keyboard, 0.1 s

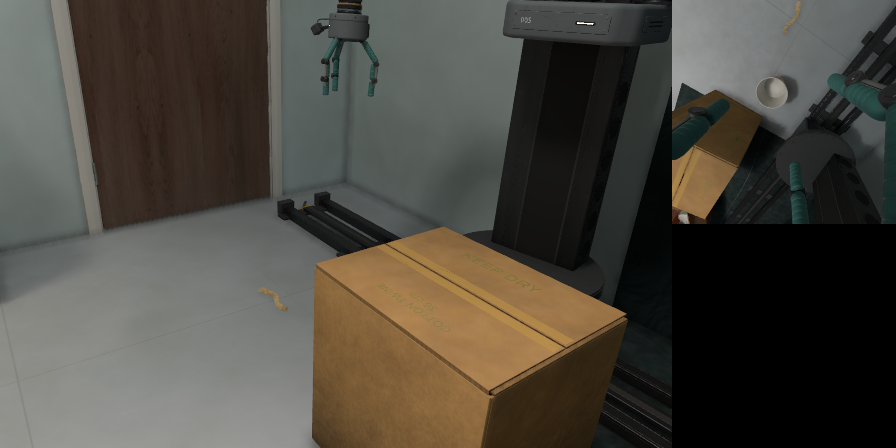R 28 243 1435, -4 100 -7, -33 5 94, 128. Base. Camera 933, 1 40 92, 100 -3 0

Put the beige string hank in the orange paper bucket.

B -5 -32 1.3
